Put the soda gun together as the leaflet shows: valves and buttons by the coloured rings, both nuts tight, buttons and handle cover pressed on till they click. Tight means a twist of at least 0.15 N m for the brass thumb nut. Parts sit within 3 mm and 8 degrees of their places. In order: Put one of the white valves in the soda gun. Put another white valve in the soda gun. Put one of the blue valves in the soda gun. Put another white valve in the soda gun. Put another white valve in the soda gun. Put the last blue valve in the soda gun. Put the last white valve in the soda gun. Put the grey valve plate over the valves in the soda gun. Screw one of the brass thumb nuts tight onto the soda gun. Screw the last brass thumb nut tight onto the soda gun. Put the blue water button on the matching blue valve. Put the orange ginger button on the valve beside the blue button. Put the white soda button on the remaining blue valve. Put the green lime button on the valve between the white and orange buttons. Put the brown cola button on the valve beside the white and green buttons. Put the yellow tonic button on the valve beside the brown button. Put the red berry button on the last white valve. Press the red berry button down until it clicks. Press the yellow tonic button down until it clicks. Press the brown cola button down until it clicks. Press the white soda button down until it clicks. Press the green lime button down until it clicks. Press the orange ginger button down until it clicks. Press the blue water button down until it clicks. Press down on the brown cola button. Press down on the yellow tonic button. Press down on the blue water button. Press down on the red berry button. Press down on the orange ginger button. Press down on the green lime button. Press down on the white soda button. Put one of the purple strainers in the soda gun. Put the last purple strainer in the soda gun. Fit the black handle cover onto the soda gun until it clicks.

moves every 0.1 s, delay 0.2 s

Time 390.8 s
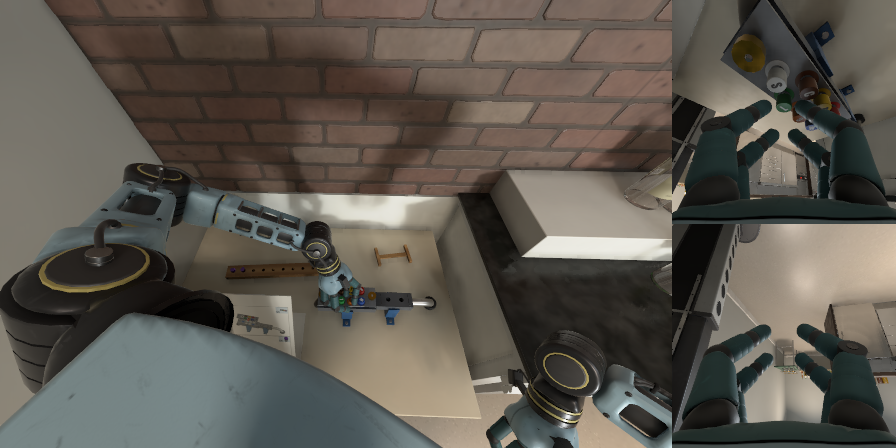C553 R575639227486576437597500478026t518479631i519521631m481520631r481479631e618571200 L507660306530591470570500571026t519520631i519478631m481485631r481515631e422576323

hold
L499499499
hold
L500495500r500501500e500496502
L500488500500499500500e498493502
L497483501500494500500e492490500
L493484504500486500500e485489496
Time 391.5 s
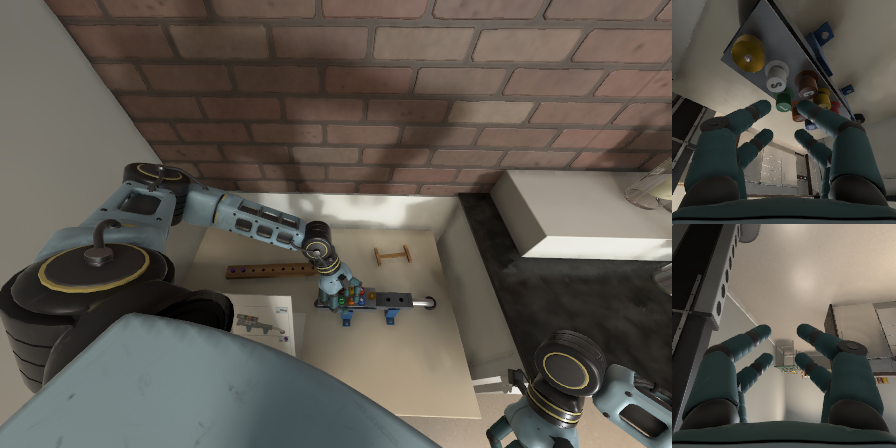C553 R575639227486576437597500478026t518479631i519521631m481520631r481479631e618571200 L507660306530591470570500571026t519521631i519479631m481480631r481520631e422576323

L489489507500478500500
L486495509500474500500
L486499510499475500500
L487502509499479499500
L490502507500485499500
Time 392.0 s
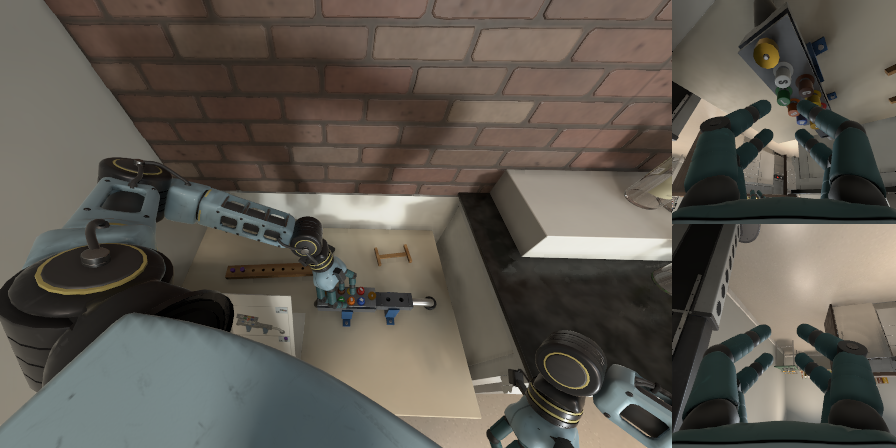C553 R575639227486576437597500478026t518479631i519521631m481520631r481479631e618570200 L504655308535591477556500583026t519521631i519479631m481480631r481521631e416572322

L494501503500491500500
hold
L499500499
hold
hold
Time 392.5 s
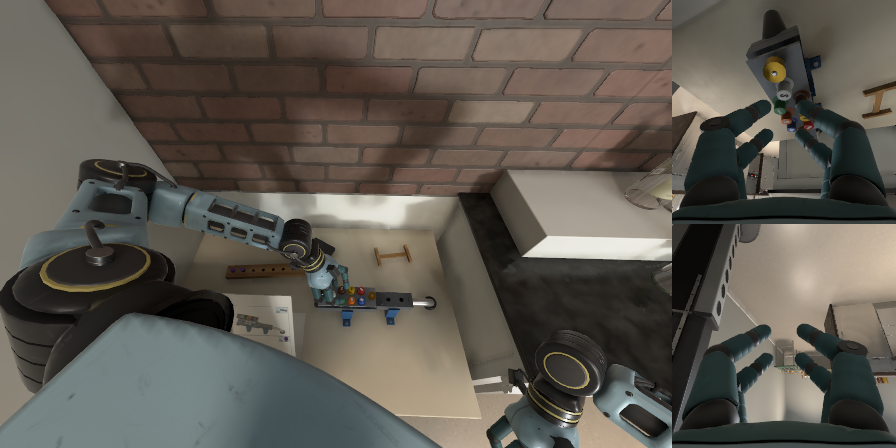C553 R575639227486576437597500478026t518479631i519521631m481520631r481479631e619570200 L501656311539590484538500593026t519521631i519479631m481480631r481521631e412570319

L500506500
L499513500
L499516499
L499514499501501500500
L499509499
hold
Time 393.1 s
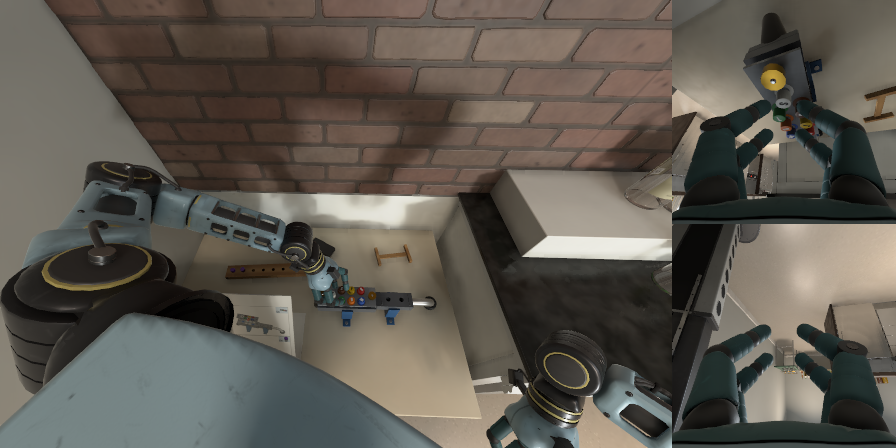C553 R575639227486576437597500478026t518479631i519521631m481520631r481479631e619570200 L501659311539591484538501593026t519521631i519479631m481480631r481521631e413572319

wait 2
L500500499
hold
Lt500496500i500505500m500504500r500496500
hold
Lt500496500i500505500r500496500
Lt500496500i500505500m500504500r500496500
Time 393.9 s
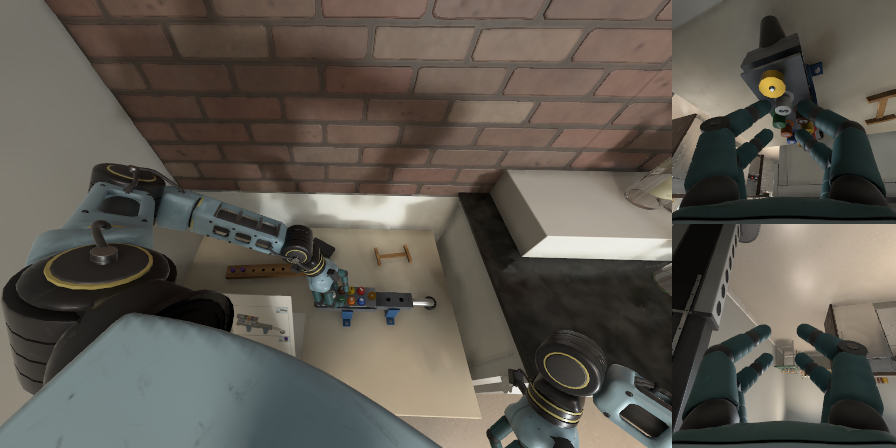C553 R575639227486576437597500478026t518479631i519521631m481520631r481479631e618570200 L501661311539591484538500592024t519520631i519480631m481480630r481520631e413573319

Lt500496500i500505500r500496500
Lt500496500i500500499m500504500r500496500
Lt500501500i500499499r500496500
Lt500501500i500499500m500504501r500496501
Lr500496501
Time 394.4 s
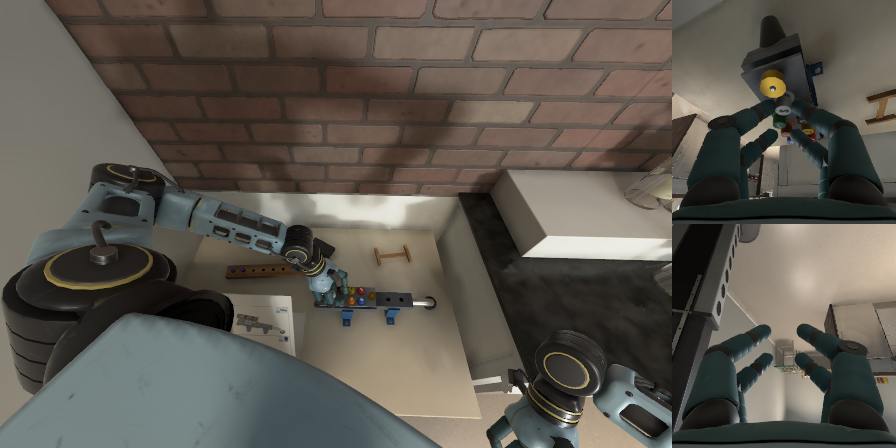C553 R575639227486576437597500478026t518479631i519521631m481520631r481479631e619571200 L501661311539591484538500592014t519515631i519484631m481486630r481514631e413573319

Lm500504500r500495500
Lm500505500r500494500
Lm500505500r500494500
Lm500505500
Lt500494498i500510497m500507497r500492496
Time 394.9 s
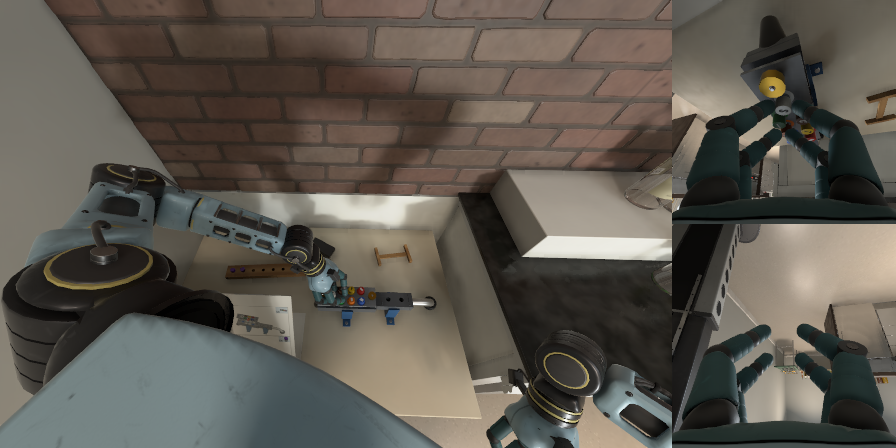C553 R575639227486576437597500478026t518479631i519521631m481520631r481479631e618570200 L501661311539591484538500592016t519516631i519483631m481491631r481508631e413573319

Lt500495500i500506499m500503499r500498499
Lt500499500i500501500r500497499
Lt500495498i500509496m500511495r500489495
Lt500490495i500518492m500519490r500480490
Lt500486494i500523489m500524487r500476486
Lt500487494m500523487
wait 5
L500498499
hold
L500497499
hold
L499497499
